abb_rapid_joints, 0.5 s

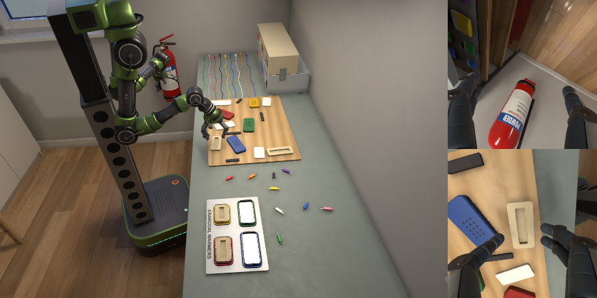R joints 10 -23 139 -10 -77 -165, 354 -286 925, 1 0 -100, -90 43 0, 57, tips 0 -38 145, 12 37 146, -12 37 147. L joints 33 -23 128 -28 -111 -35, 281 428 865, 33 34 -88, -94 6 -33, 126, tips 0 75 145, 12 -74 147, -12 -74 147. Torso joints 651. Base. Camera 21 -1331 1813, 25 70 -67, 92 -38 -6
T_ROB_R: MoveAbsJ [9.6,-23.3,139.0,-10.3,-76.7,-165.2], vmax, fine, tool0;
T_ROB_R: g_MoveTo 57.5;
T_ROB_R: Set_thumb [0.0,-37.9,145.0];
T_ROB_R: Set_index [11.5,36.7,146.4];
T_ROB_R: Set_middle [-11.5,36.7,146.5];
T_ROB_L: MoveAbsJ [33.1,-22.8,127.8,-28.3,-110.6,-34.8], vmax, fine, tool0;
T_ROB_L: g_MoveTo 126.1;
T_ROB_L: Set_thumb [0.0,75.2,145.4];
T_ROB_L: Set_index [11.5,-74.1,146.5];
T_ROB_L: Set_middle [-11.5,-74.1,146.5];
Set_torso [650.8];
Set_base [0.0,0.0,0.0];

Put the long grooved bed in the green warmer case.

T_ROB_R: MoveAbsJ [9.4,-24.9,133.5,-10.5,-69.7,-164.1], vmax, fine, tool0;
T_ROB_R: g_MoveTo 58.3;
T_ROB_R: Set_thumb [0.0,-38.2,145.1];
T_ROB_R: Set_index [11.5,37.4,146.5];
T_ROB_R: Set_middle [-11.5,37.3,146.5];
